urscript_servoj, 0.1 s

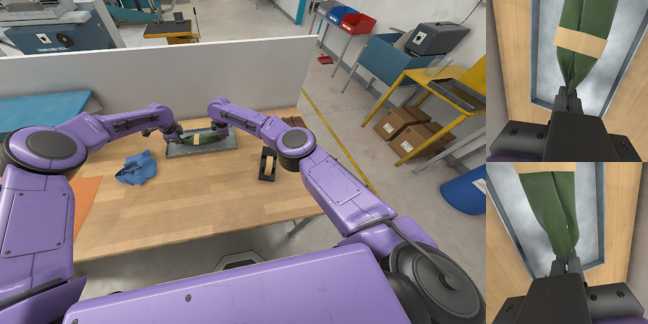R joints 86 -6 72 31 -67 -75 -29, 698 -15 41, 30 0 -95, 95 1 30, 9. L joints 106 15 35 59 -42 -52 -46, 697 202 42, 30 0 -95, -95 0 -30, 7. Torso joints 756. Base. Head -10 55. Camera 122 -12 621, 56 -10 -82, -17 -98 0
servoj([1.5070, -0.1064, 1.2550, 0.5483, -1.1733, -1.3138, -0.5015]) # right
rq_move(230) # right
servoj([1.8579, 0.2567, 0.6156, 1.0312, -0.7244, -0.9053, -0.8025]) # left
rq_move(237) # left
set_torso([0.756])
set_base([0.000, 0.000, 0.0000])
set_head([-0.1735, 0.9603])

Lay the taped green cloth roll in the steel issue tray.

servoj([1.4703, -0.1514, 1.2542, 0.4556, -1.1698, -1.3025, -0.5419]) # right
rq_move(240) # right
servoj([1.8193, 0.2549, 0.6324, 1.0034, -0.7429, -0.9037, -0.8066]) # left
rq_move(242) # left
set_torso([0.757])
set_base([0.000, 0.000, 0.0001])
